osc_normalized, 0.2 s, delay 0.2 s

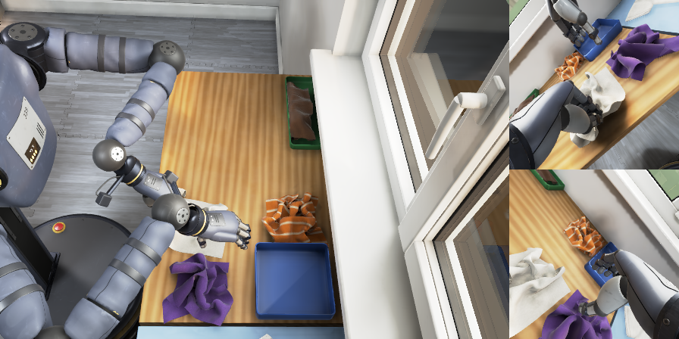R 551 -157 874, 0 0 -100, 95 32 0, 70, tips 15 4 125, 21 89 126, 4 89 125, -12 90 121, -27 91 108. L 404 -60 817, 5 -1 -100, -98 19 -5, 0, tips 16 -39 125, 22 -51 126, 3 -47 125, -13 -47 122, -27 -49 109. Base. Camera 577 -668 1846, 4 59 -80, 100 0 5

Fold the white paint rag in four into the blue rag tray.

[0.000, 0.000, 0.000, 0.000, 0.000, 0.000, -0.46, 0.000, 0.000, 0.000, 0.000, 0.000, 0.000, 0.000, 0.000, 0.000, 0.000, 0.000, 0.000, 0.000, 0.000, 0.000, -0.007, 0.096, 0.042, -0.017, -0.018, -0.124, 1.00, 0.000, 0.000, 0.000, 0.000, 0.000, 0.000, 0.000, 0.000, 0.000, 0.000, 0.000, 0.000, 0.000, 0.000, 0.000, 0.000, 0.000, 0.000]
